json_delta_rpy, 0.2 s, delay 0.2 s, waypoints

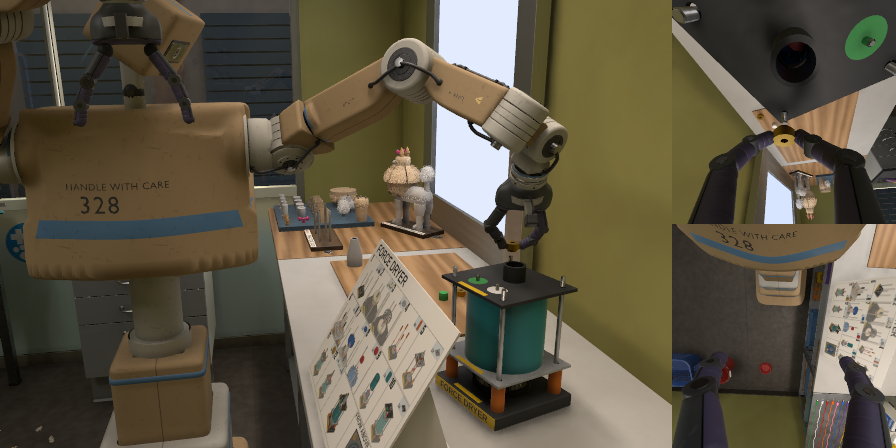R 281 46 524, 0 0 -100, 0 100 0, 126, tips 0 -74 146, 0 74 147. L 204 675 268, -46 11 -88, -25 -97 1, 19, tips 0 18 145, 0 -17 146. Base. Camera 1141 190 576, -95 16 -26, 17 99 -2

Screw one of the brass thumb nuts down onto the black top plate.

{"right": {"position": {"x": -0.2, "y": -0.2, "z": 0.1}, "rotation": {"roll": 0.1, "pitch": 0.1, "yaw": 0.0}}, "left": {"position": {"x": -1.3, "y": -0.7, "z": -7.6}, "rotation": {"roll": -0.1, "pitch": 0.4, "yaw": -0.5}, "grip": 0.03, "thumb": {"thumb_x": 0.0, "thumb_y": -16.0, "thumb_z": -6.4}, "index": {"index_x": 0.0, "index_y": 23.0, "index_z": -10.0}}, "base": {"forward": 0.7, "left": 0.2, "turn_left": 0.0}}
